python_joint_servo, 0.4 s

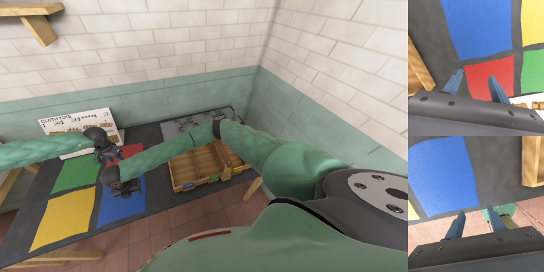R joints 61 7 -97 107 59 -89 104, 481 224 153, 0 0 -100, -3 -100 0, 49. L joints 84 55 -111 111 -103 67 31, 684 294 197, -1 0 -100, 47 88 -1, 57. Torso joints 928. Base. Head -20 48. Camera 140 -21 865, 62 -23 -75, -34 -94 1
right.servo_j([1.073, 0.127, -1.695, 1.872, 1.035, -1.551, 1.814])
right.gripper.move(0.049)
left.servo_j([1.472, 0.957, -1.934, 1.931, -1.796, 1.177, 0.543])
left.gripper.move(0.057)
torso.move(0.928)
base.move(0.000, 0.000, 0.000)
head.move(-0.350, 0.837)

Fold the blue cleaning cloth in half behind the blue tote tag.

right.servo_j([1.027, 0.011, -1.711, 1.751, 0.999, -1.537, 1.821])
left.servo_j([1.394, 0.990, -1.933, 1.907, -1.858, 1.130, 0.815])
left.gripper.move(0.052)
